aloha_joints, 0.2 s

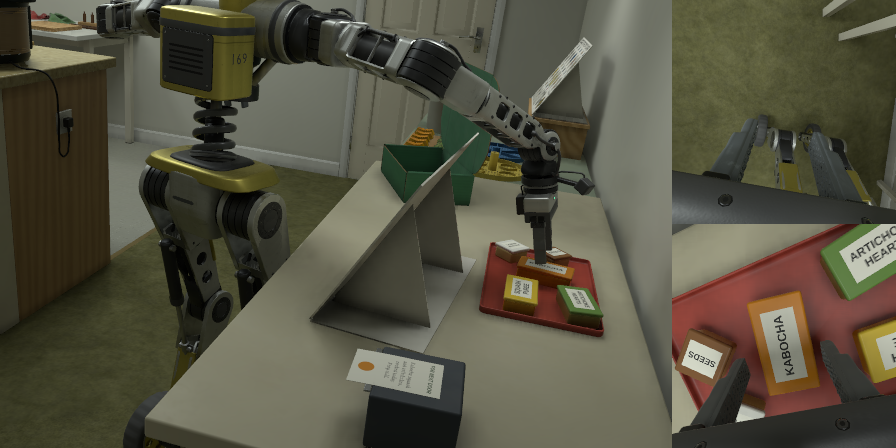R joints 90 117 -117 87 78 -55 58, 152 -690 65, 4 -24 -97, -99 -15 0, 70. L joints 44 75 -50 135 79 -84 56, 325 252 161, 11 -14 -98, 1 -99 14, 50. Torso joints 452. Base. Camera -1112 -974 542, 80 48 -36, 54 -83 10
[0.770, 1.312, -0.868, 2.351, 1.375, -1.466, 0.977, 0.46, 1.570, 2.041, -2.037, 1.527, 1.363, -0.964, 1.016, 0.63, 0.452, 0.000, 0.000, 0.000]

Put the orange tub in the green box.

[0.770, 1.313, -0.868, 2.351, 1.376, -1.465, 0.976, 0.46, 1.591, 1.984, -2.150, 1.451, 1.393, -0.869, 1.011, 0.63, 0.452, 0.000, 0.000, 0.000]
